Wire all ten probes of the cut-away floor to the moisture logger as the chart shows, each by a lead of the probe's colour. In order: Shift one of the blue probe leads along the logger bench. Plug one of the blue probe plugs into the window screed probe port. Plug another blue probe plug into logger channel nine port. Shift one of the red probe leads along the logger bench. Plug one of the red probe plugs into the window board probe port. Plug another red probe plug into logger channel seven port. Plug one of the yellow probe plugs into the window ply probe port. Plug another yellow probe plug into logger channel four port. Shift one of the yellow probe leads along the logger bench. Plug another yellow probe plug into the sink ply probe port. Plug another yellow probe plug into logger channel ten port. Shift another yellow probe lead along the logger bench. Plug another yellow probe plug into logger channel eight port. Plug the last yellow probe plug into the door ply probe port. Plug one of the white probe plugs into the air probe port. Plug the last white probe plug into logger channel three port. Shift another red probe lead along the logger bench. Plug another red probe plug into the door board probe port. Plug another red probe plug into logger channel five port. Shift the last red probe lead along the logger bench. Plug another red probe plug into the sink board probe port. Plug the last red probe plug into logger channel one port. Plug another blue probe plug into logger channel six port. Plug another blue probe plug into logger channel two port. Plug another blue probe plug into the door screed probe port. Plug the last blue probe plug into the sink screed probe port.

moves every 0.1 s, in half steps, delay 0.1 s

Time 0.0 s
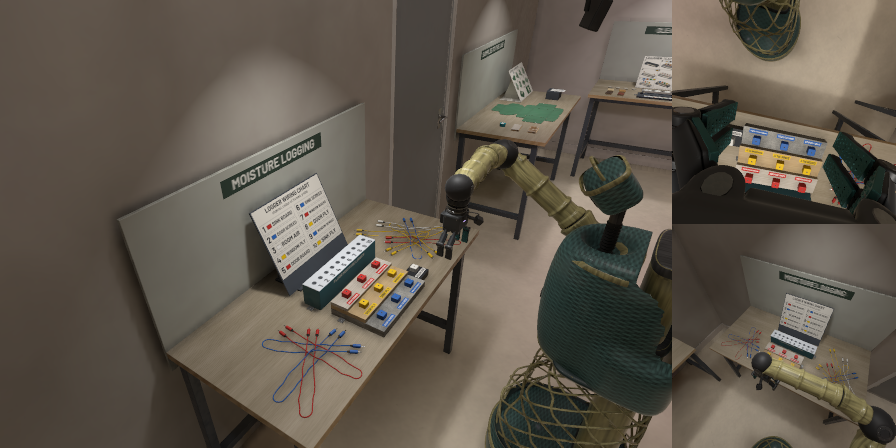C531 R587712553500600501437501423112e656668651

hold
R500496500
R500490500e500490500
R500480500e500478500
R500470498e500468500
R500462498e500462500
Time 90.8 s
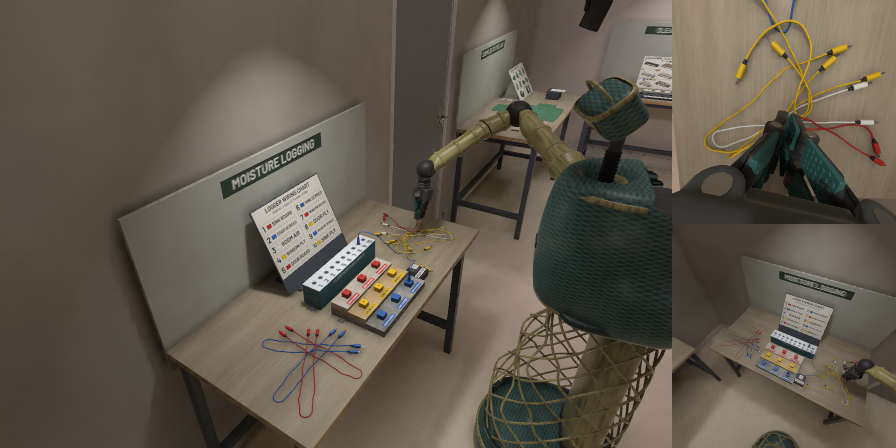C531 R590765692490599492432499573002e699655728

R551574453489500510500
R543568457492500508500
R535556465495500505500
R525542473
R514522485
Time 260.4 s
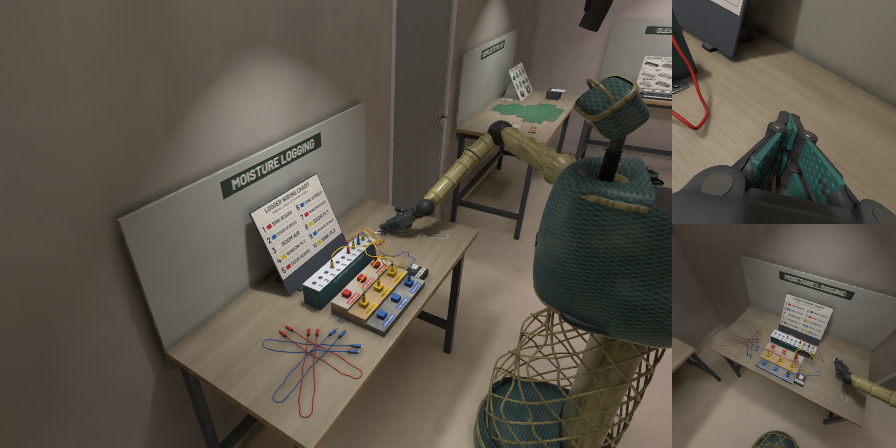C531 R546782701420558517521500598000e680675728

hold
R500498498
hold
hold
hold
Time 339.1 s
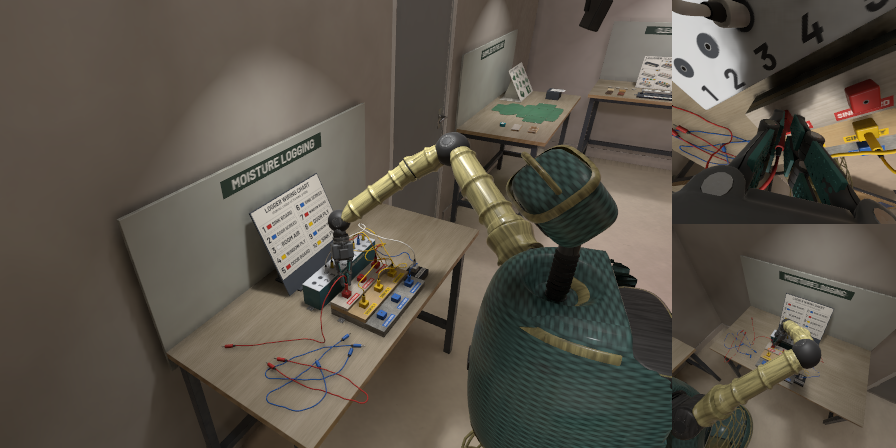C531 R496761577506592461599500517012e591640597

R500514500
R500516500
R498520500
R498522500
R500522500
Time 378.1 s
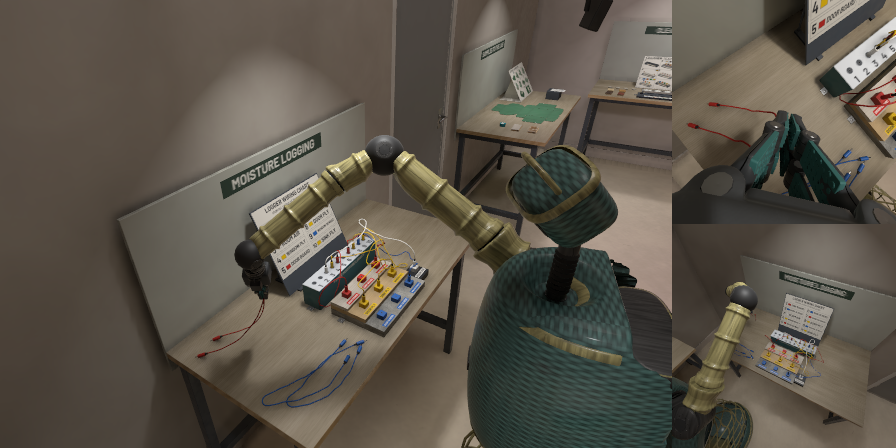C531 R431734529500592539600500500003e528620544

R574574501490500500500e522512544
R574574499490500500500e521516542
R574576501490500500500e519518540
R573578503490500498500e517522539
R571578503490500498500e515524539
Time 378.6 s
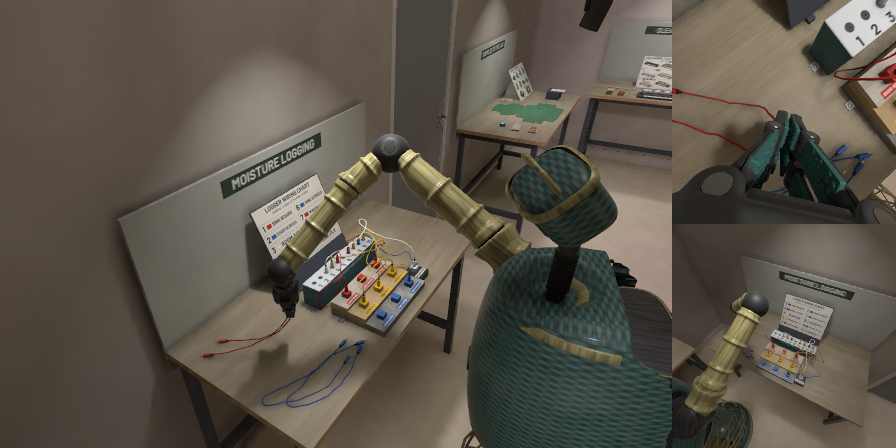C531 R452755529500595531600500500003e534624555

R571578503490500500500e515528539
R569578502490500500500e517530541
R567576502488500499500e513534538
R561572502490500500500e510532533
R549560502494500501500e505526522
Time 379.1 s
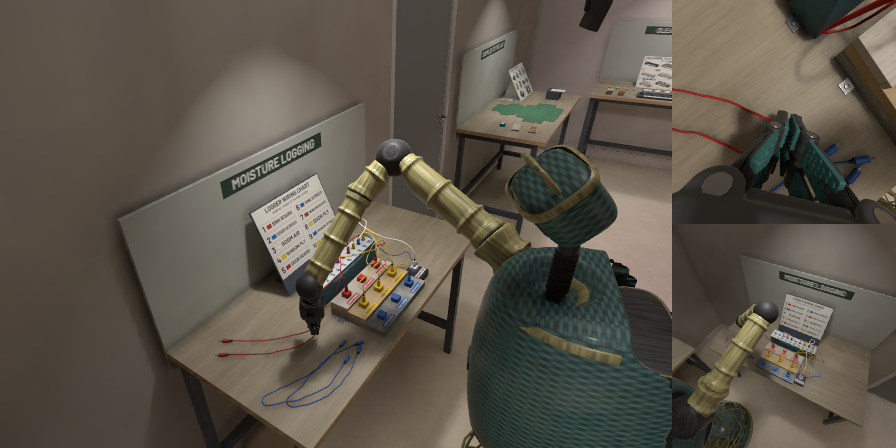C531 R471776530500598522600500500003e538632565

R535544500e500520510
R519522498
R508506500
hold
R500498500
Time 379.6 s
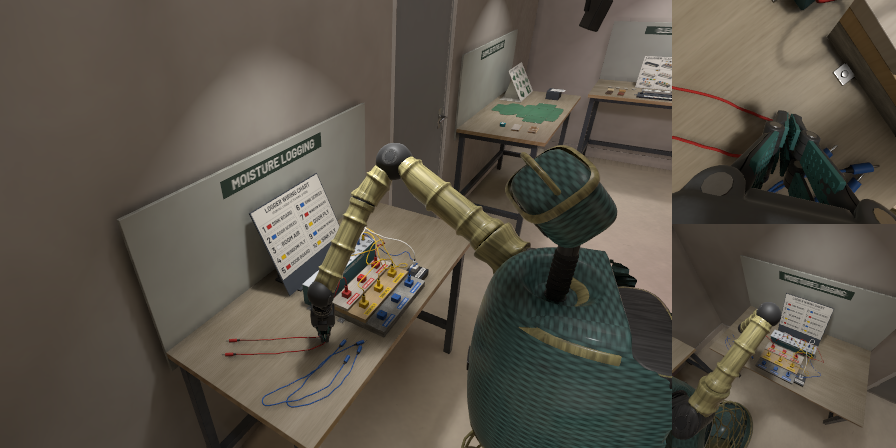C531 R476782530500598520600500500003e538635566

R499498498
hold
R501498496
R503496497
R503494497
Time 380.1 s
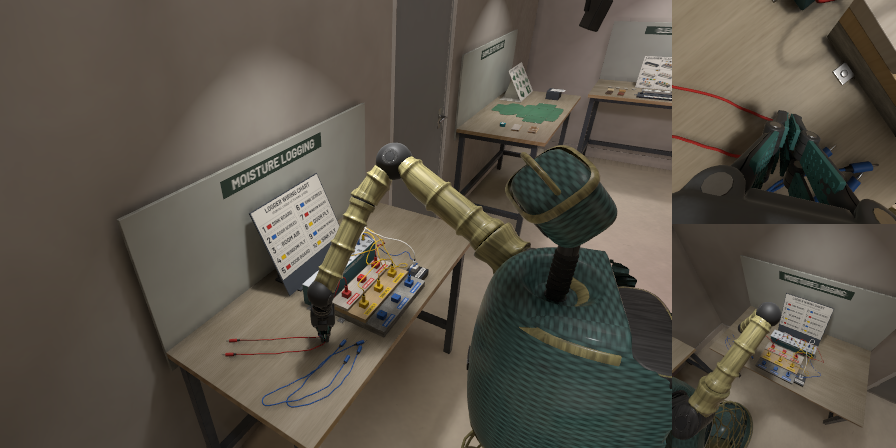C531 R476782529500598521600500500003e538634566

hold
hold
hold
R500500500500500500515
hold
hold
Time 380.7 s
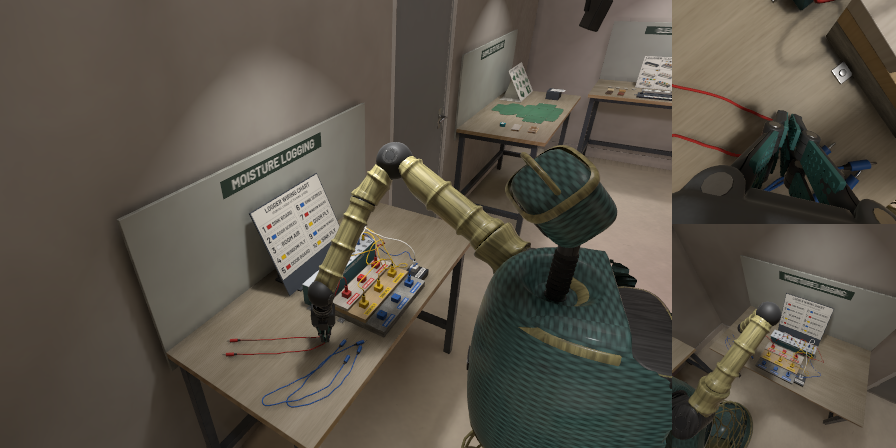C531 R476782529500598520600500500017e538634566

hold
R499490498
R499470498
R498454500498508500500e523476508
R498452501496526501500e527482515
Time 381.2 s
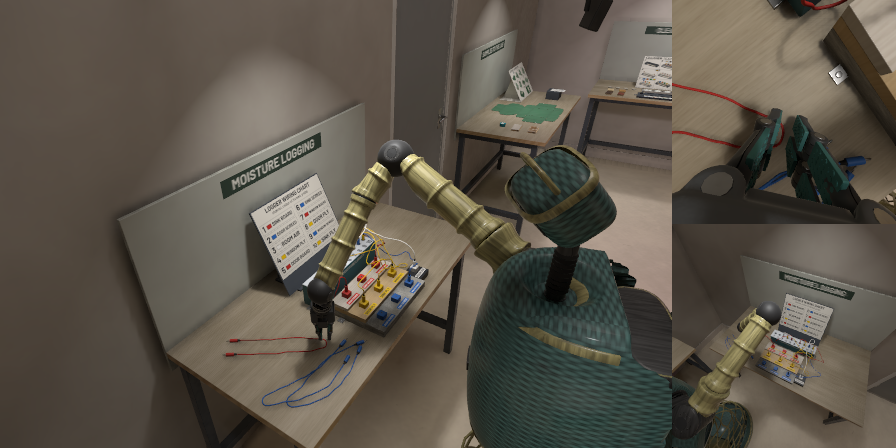C531 R476776529500598520600500497018e541631566

R498462501492542500500e523488514
R498476501490550500500e518496512
R498484500491554502533e514500512
R497488497491554502500e512500511
R495490497491554504500e508500508
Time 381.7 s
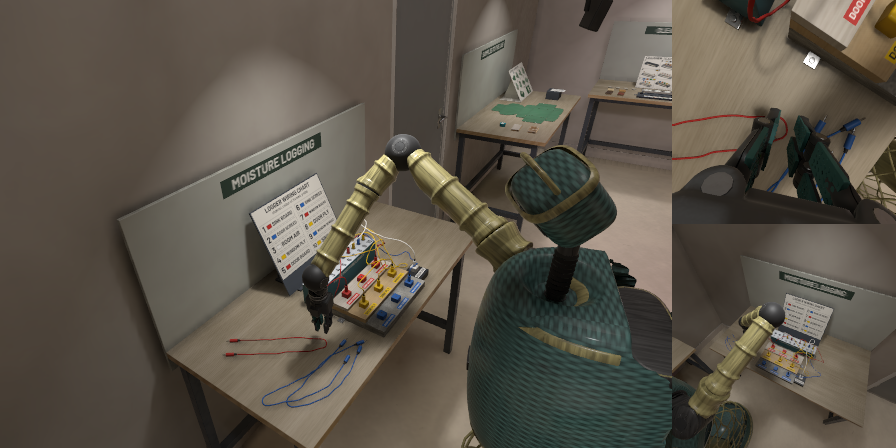C531 R475769529506599511588500453042e546629570

R490494498493554504500e505500503
R489498495495554505500e502500500
R487498493495554505500
R485498492495554505500
R485500492497554505500
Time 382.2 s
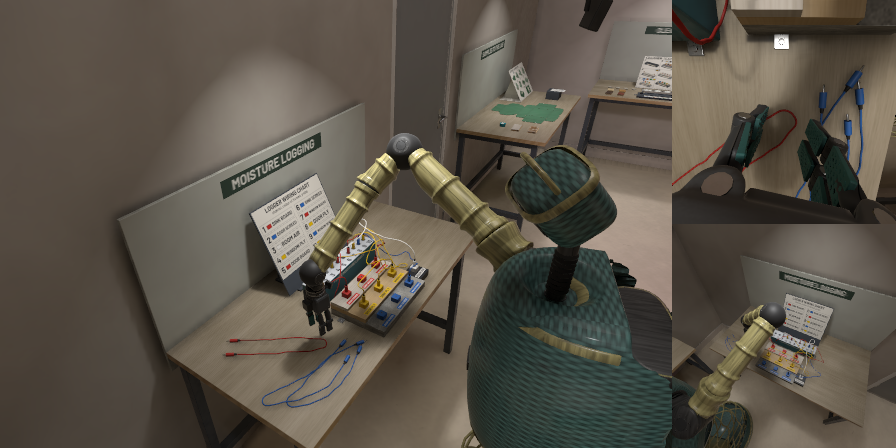C531 R472768528504600502552500415051e546628569

R483500492497554505500e491490486
R482498489497554505500e489490485
R482500491499554504500e485488478
R480500491499554504500e480486471
R476500488499554504500e479484466
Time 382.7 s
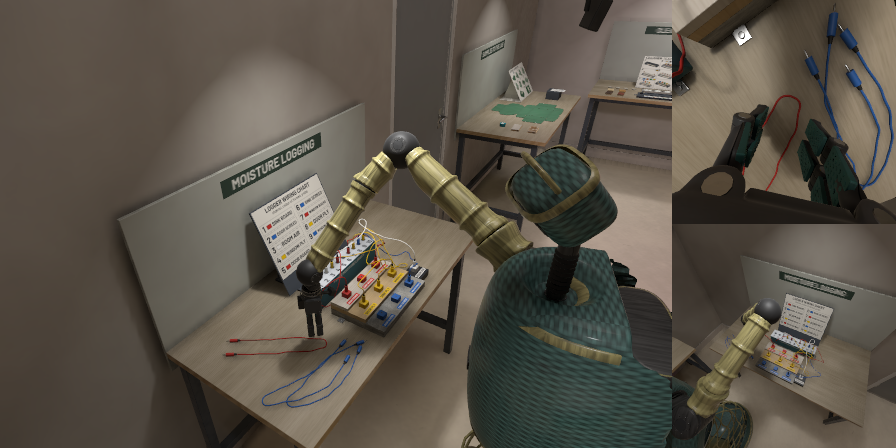C531 R467769526500600500502500400051e542624563

R474498488500556502500e476484463
R474498490501554502500e473486460
R471498491501554502500
R472500489500554500500
R469500491500554500500
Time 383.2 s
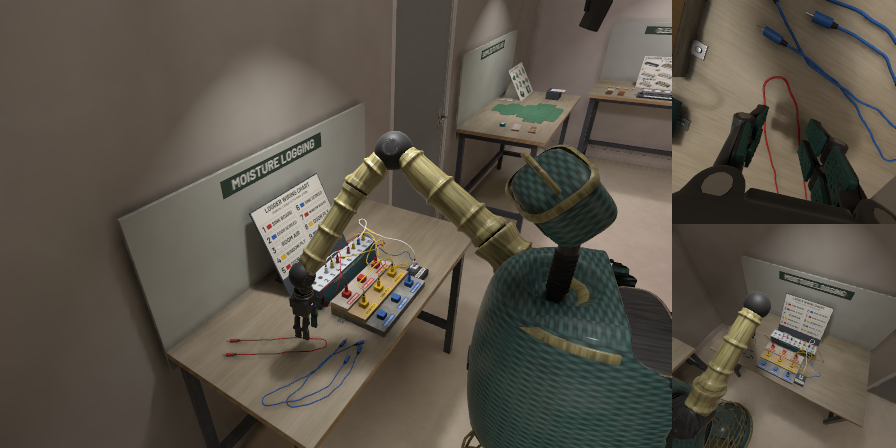C531 R459768523499600501452500413051e534621552

R467498492500554500500e474498465
R463496493498556500500
R463498493496556499500
R462500495497554497500
R462500497497554497500
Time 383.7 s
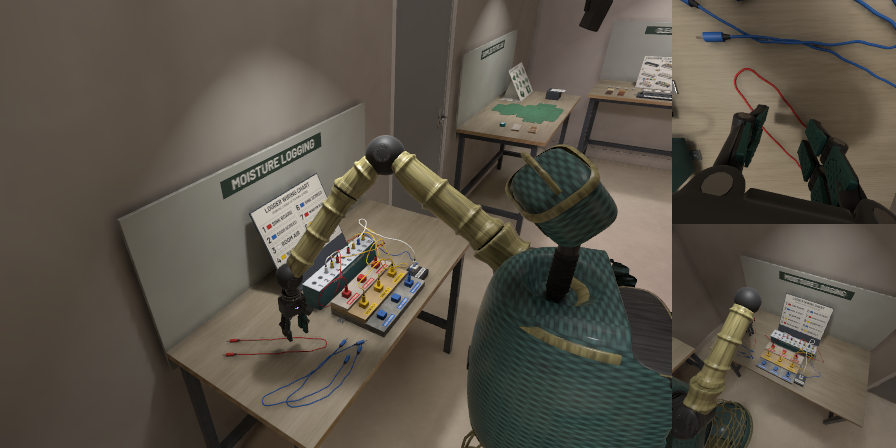C531 R449768522500600500414500449051e527621543

R459498498494554499500e481514485
R459496500492554498500e485518494
R458498502490554498500e486520497
R456498502490552500500e488520499
R456498504489552502500
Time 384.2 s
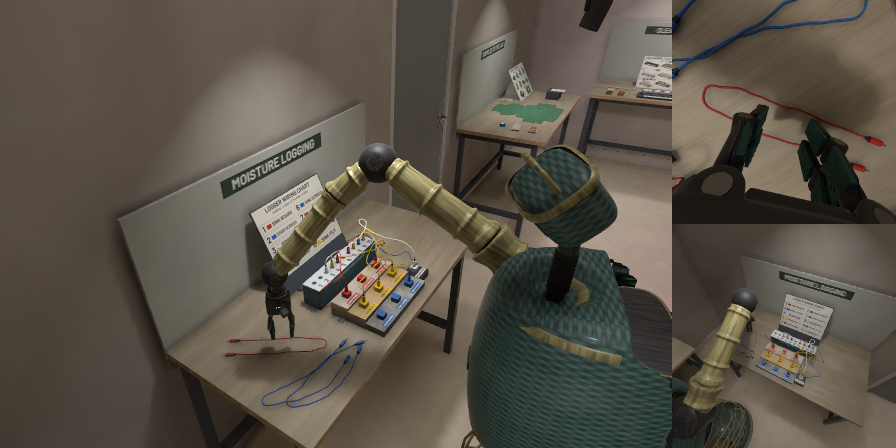C531 R437768522500600492400500499051e522626541

R457496506487552503500
R457498508485552503500
R456498510483552504500
R456498510482552508500e506520526
R458498510481550512500
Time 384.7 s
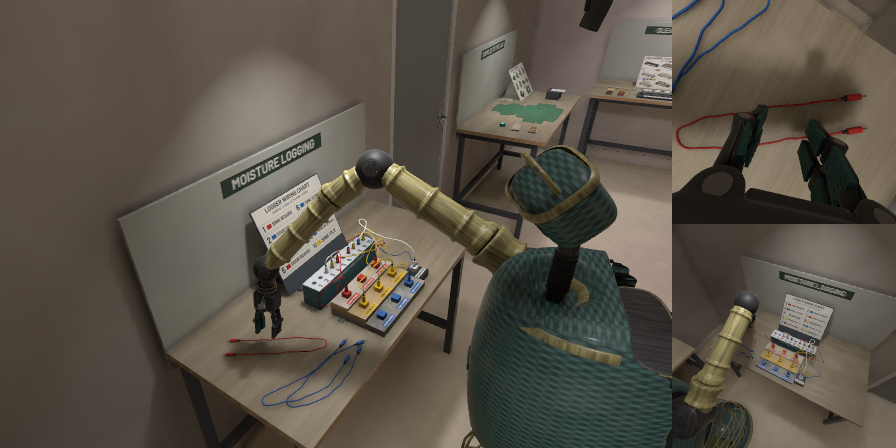C531 R425767525490597480412500548051e521631544

R460498513480550516500
R460498513479548518500
R462500513481546520500
R462502513479546526500
R464502512480544530500
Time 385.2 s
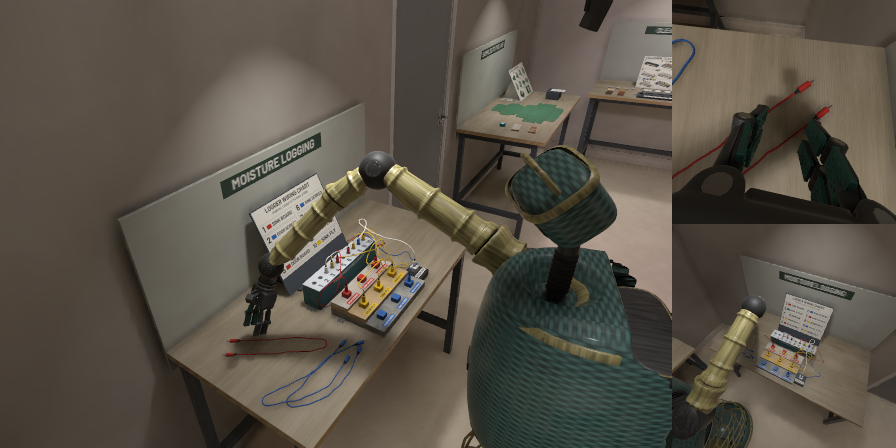C531 R414768528462589473442500582051e525635552

R468504513482542533500
R469508511483538537500
R469512509484536539500
R473516508485532544500
R477518509487530544500e534616580
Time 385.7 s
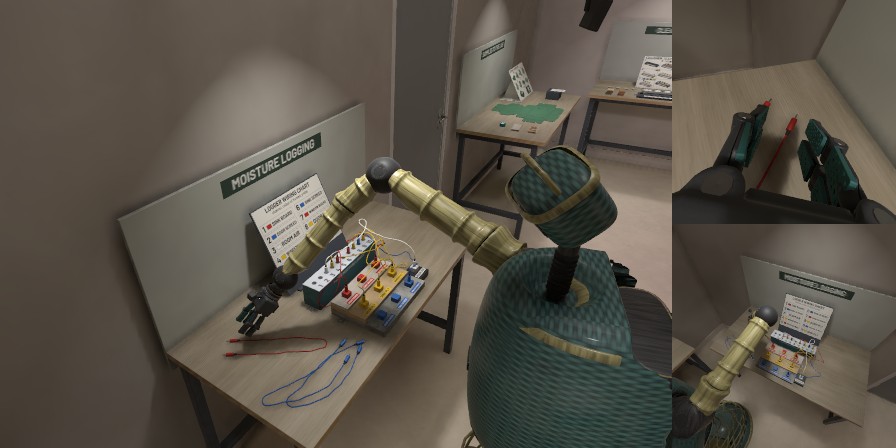C531 R405770531427566481475500597051e532651568

R483518510492526543500e534622570
R485516504494520540500e531624557
R491514504496514532500e527604542
R495508503498508524500e519572525
hold
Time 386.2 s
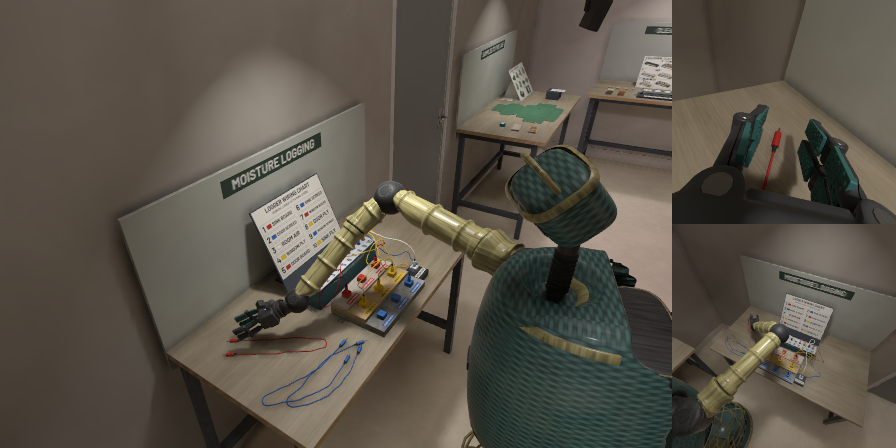C531 R401775533408540492492500600051e538676580

R501500496
R501500496500500502500
R499500496
R493504494500500502473
R482518491502502500500
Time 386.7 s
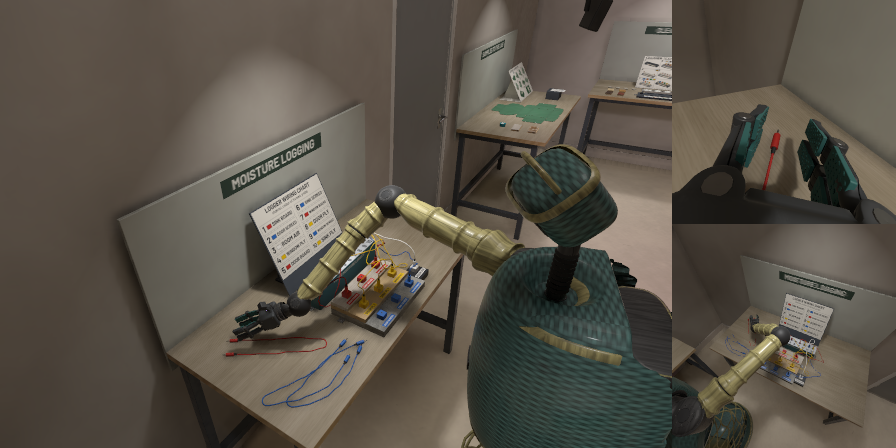C531 R400775532407537493493501600045e538679580

R474530490502504500500
R476534490500504500500
R487532495
R496522499500502502500
R500514500
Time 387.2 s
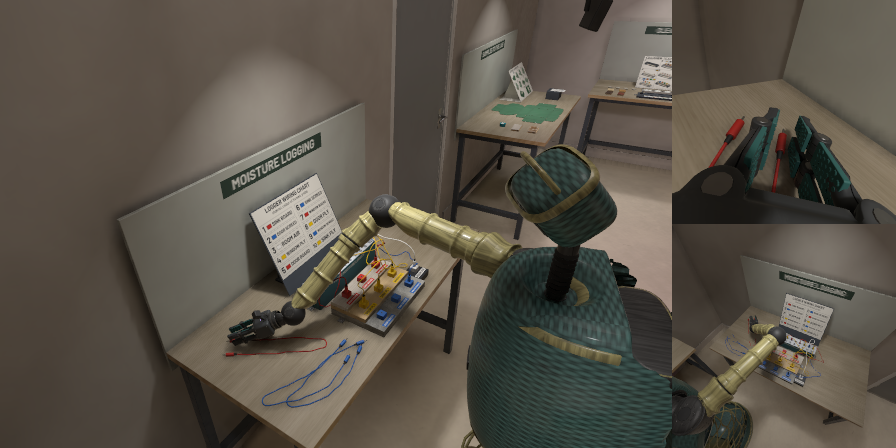C531 R396784531407537495495500600024e533686576

R500506500
R500504500500500500476
hold
hold
hold
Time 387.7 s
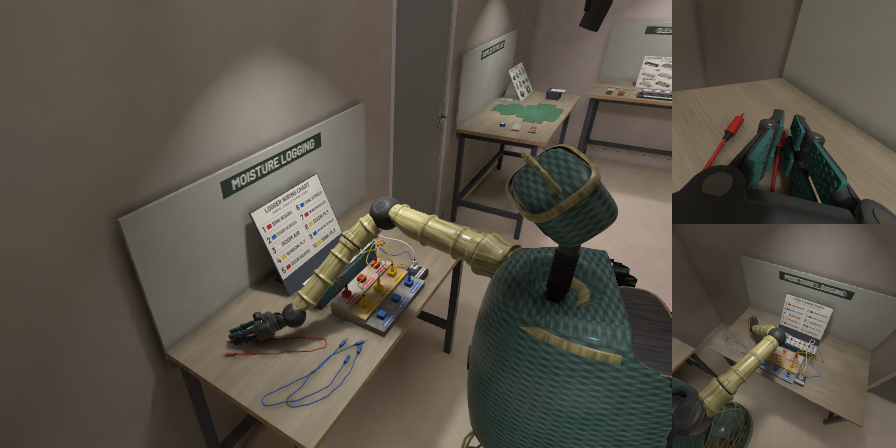C531 R396784531407536495495500600012e533687576

R500502498500500498500
hold
hold
R502480499
R502456499500500498500
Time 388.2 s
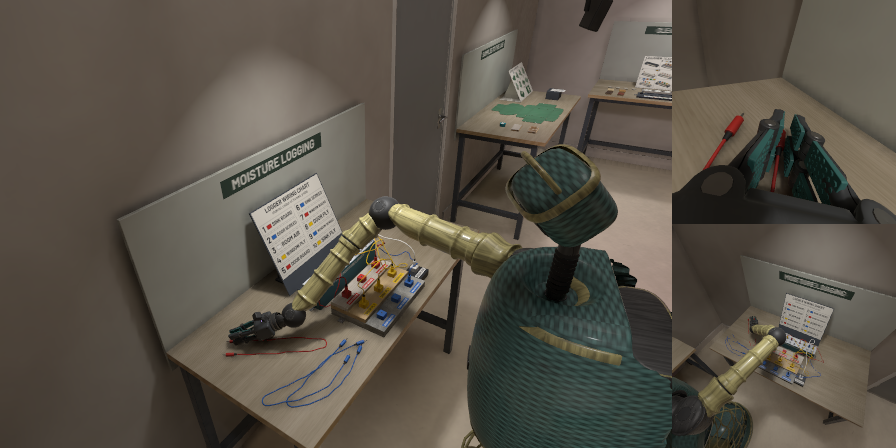C531 R396783531407537496495500600012e533685576

R504434501500502490500
R506426501501502478500
R505422503501504471500
R507426504501506469500
R509432504501506469500
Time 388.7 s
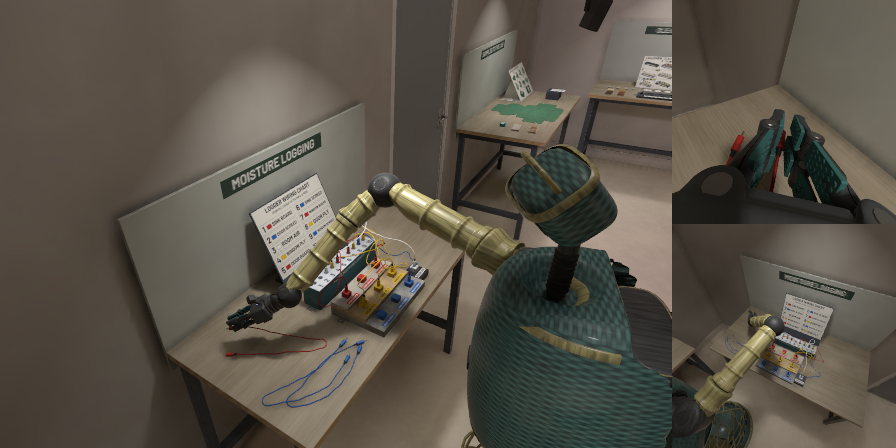C531 R397764532415553498498501600012e530655569

R509432506501506469500
R510434509501506469500
R510434509501508469500
R514436510501508471500
R523438514501510469500
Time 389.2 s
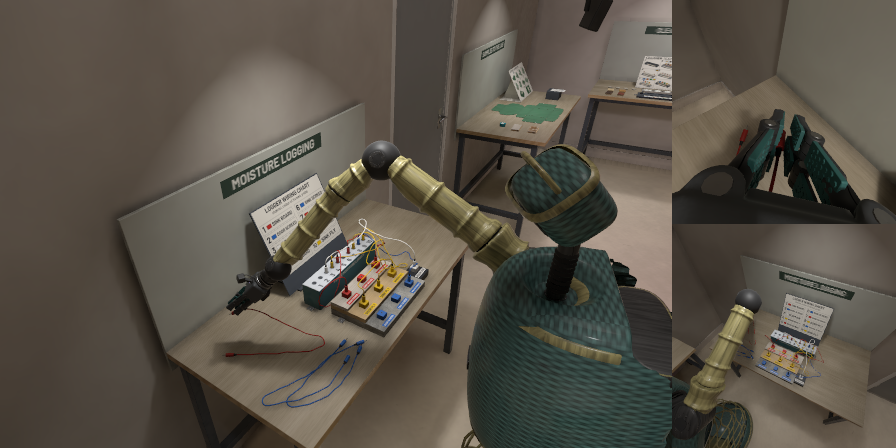C531 R401747535432573501504501600012e525618537

R533440518501510469500
R541440524500512467500
R559446537499514463500
R575452547497516460500
R584464551495518462500
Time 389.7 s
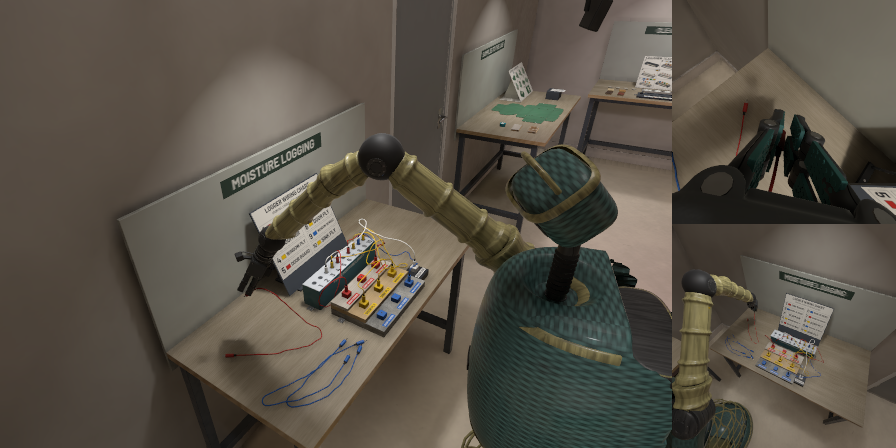C531 R415732543458590506516501599012e521602496

R588476552495518462500
R590484555494518464500e497502468
R590490555494520466500
R594496556491522469500
R594500556491522471500
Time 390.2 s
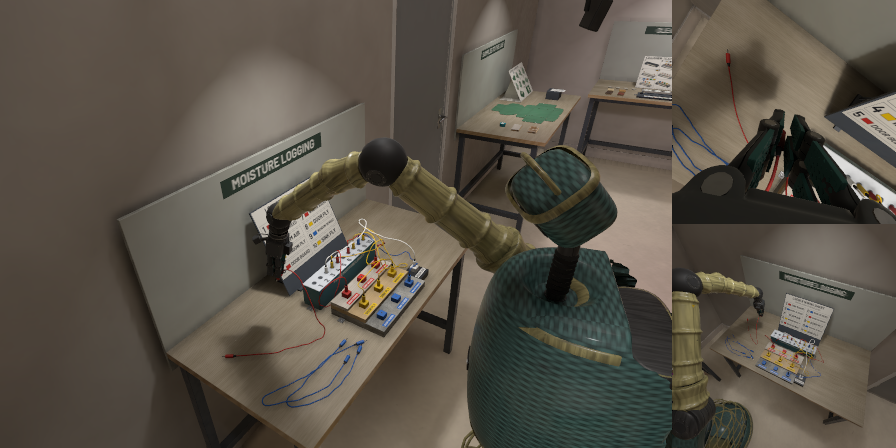C531 R440727557488599503534501594012e521602489

R594502556490522473500
R592504553490522473500
R594506554490524475500
R592510553491524479500
R592512553490526481500
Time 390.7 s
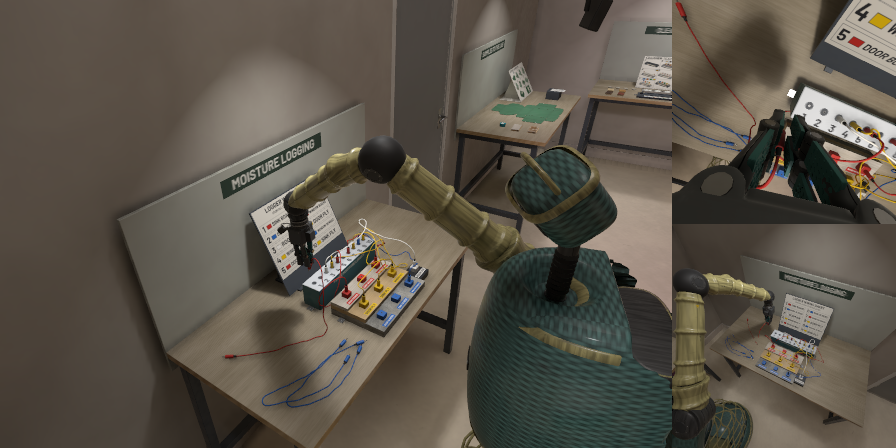C531 R465728571509599493554501584012e521603497

R593514551490526483500
R591518551490526483500
R591522551489526485500
R589526548489528487500e489526538
R588532546490528489500e485532537
